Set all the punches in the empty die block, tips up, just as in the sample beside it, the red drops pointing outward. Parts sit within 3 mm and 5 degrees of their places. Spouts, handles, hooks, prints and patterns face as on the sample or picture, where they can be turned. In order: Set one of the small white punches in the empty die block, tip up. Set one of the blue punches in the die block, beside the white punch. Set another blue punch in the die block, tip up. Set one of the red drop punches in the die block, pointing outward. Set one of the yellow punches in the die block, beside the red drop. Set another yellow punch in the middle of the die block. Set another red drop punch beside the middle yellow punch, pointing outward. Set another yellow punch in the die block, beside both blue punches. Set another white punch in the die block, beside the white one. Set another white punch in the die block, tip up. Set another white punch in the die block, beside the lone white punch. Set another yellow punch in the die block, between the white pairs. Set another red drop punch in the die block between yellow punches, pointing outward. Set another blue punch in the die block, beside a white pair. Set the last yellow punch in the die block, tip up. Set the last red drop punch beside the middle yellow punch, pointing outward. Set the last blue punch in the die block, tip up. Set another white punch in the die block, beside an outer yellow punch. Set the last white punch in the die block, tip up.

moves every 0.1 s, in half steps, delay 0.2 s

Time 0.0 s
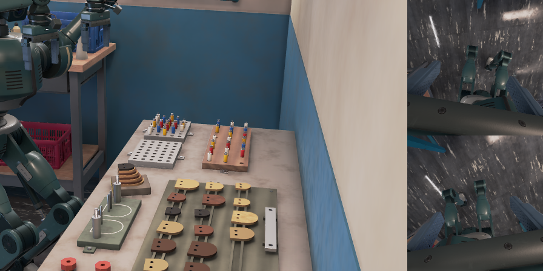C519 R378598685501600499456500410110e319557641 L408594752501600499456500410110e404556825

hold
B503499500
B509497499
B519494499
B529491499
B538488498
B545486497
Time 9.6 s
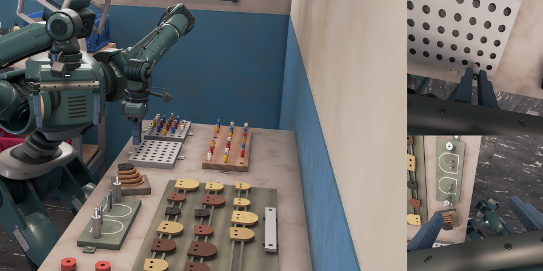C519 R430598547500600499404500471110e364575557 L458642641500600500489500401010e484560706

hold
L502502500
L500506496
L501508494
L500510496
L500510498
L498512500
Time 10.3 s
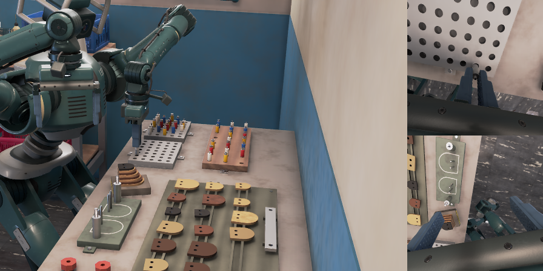C519 R430598547500600499404500471110e364575557 L458643640500600500489500401010e484561705

L500512500
L502512500
L502510500
L502510500
L500510500
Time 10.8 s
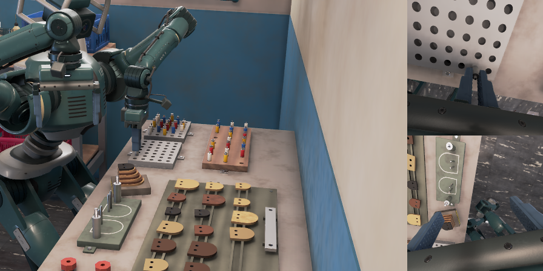C519 R430598547500600499404500471110e364575557 L458646640500600500489500401010e485562703

L500508500
hold
hold
L500500500
hold
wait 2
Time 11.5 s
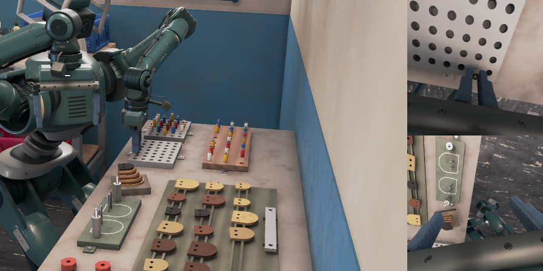C519 R430598546500600499404500471110e364575557 L458647640500600500489500401010e485562703

L500500500500500500514
hold
hold
hold
L500498500
L500484500
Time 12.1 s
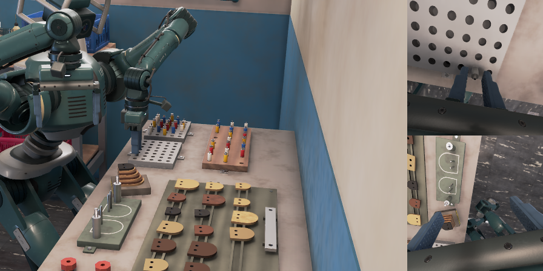C519 R430598547500600499404500471110e364575557 L458647640500600500489500401024e485562703

L502468500
L507458505
L517458512
L535468525
L554482539
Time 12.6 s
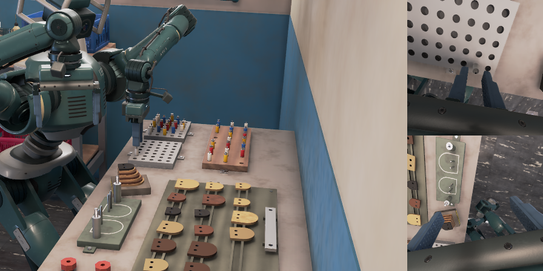C519 R430598546500600499404500471110e364575557 L459640641500600500489500401024e485561706

L570492551e520508567
L582498556e519512575
L585500559
L585500561
L585500561
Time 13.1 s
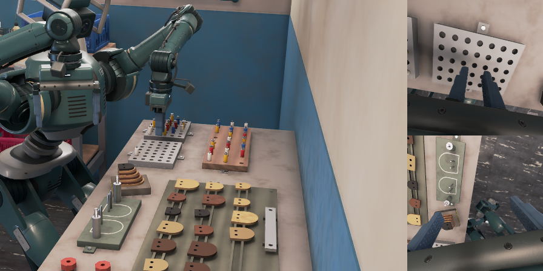C519 R430598547500600499404500471110e364575557 L477636653500600500489500401024e490562722

L585500559e506524565
L585500559e503522559
L585498559e501524557
L585500559e500526550
L585500559e501526544
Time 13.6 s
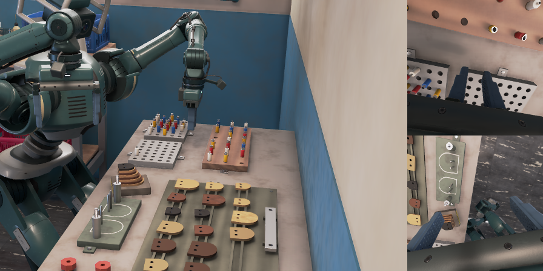C519 R430598547500600499404500471110e364575557 L503636671500600500489500401024e493571744

L585500559e499524538
L585500559
L585500559500500498500e506536529
L585500559
L578504556
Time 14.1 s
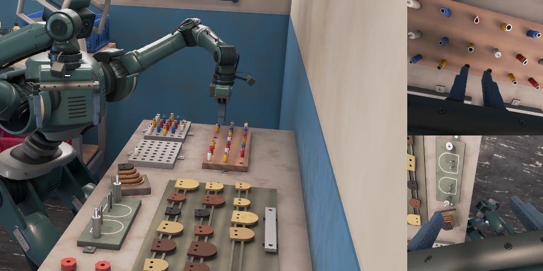C519 R430598546500600499404500471110e364576557 L524636685499600500489500401024e494577752

L567506547
L548510532
L532512520
L515508510
hold
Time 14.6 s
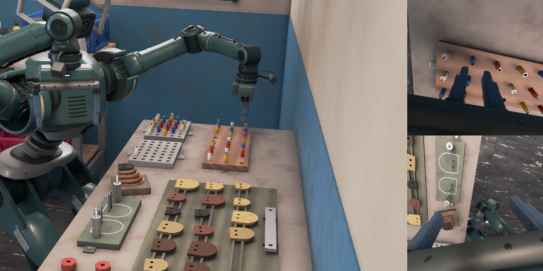C519 R430598547500600499404500471110e364575557 L541638697500600500489500401024e495583756

hold
L500516500
L500534500
L500540502
L498534500
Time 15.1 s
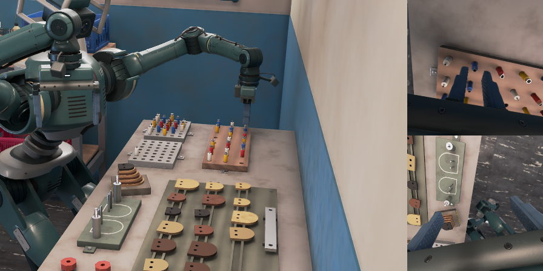C519 R430598546500600499404500471110e364575557 L543641698500600500490500401024e496585756

L500522500
L500512500
hold
hold
L500500500500500500483
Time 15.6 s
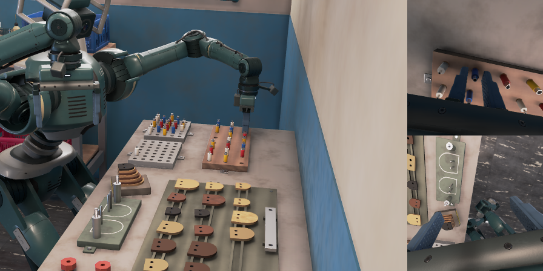C519 R430598547500600499404500471110e364575557 L543648698500600500489500401024e497588757

hold
hold
hold
L500496500
L500484500e496488498
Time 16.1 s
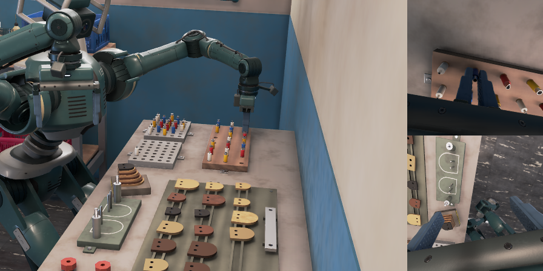C519 R430598547500600499404500471110e364575557 L543648698500600500489500401010e497588757

L500468498
L495450495
L485442488
L471446476
L454460464
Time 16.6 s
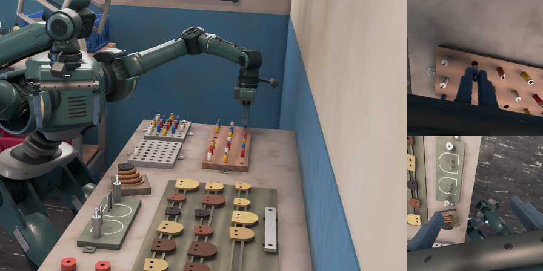C519 R430598547500600499404500471110e364575557 L542640697500600500489500401010e496585756

L435476452e493474489
L423492442e496476483
L417500435e499478478
L417500435e501480472
L415500435500498502500e502478466
